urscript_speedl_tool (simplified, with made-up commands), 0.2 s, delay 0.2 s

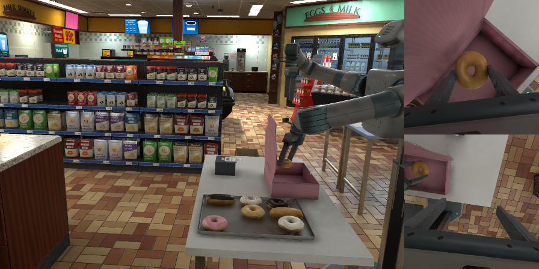R 495 215 1897, 0 100 0, 6 0 100, 128. L 424 511 1603, -21 95 21, 70 0 71, 78. Base. Camera 630, 0 23 97, 100 -2 0

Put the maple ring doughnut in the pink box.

right: speedl(in_tool([0.000, 0.002, 0.000, 0.01, 0.00, 0.00]), a=5)
right: rq_move(0)
left: speedl(in_tool([0.055, 0.040, 0.017, 0.00, 0.00, 0.00]), a=5)
left: rq_move(100)
set_base([0.000, 0.000, 0.00])
